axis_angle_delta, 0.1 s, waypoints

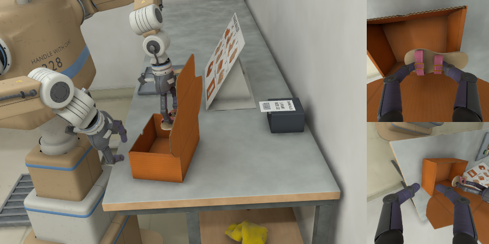R 341 -200 174, 9 57 -82, -6 82 57, 34, tips 0 -25 146, 0 25 146. L 406 44 138, 10 -1 -99, 6 100 0, 44, tips 0 32 145, 0 -29 146. Base. Camera 761 -977 726, -26 83 -49, 96 25 -8

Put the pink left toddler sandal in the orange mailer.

right position: 0.0 0.0 0.0; rotation: -0.99 -0.11 -0.12 0.3; gripper: 3.4; thumb: 0.0 0.0 0.0; index: 0.0 0.0 0.0
left position: 1.3 -3.2 0.1; rotation: -0.05 -0.10 0.99 3.5; gripper: 3.0; thumb: 0.0 -0.9 -0.2; index: 0.0 1.4 -0.3
base: 0.0 0.0 0.0
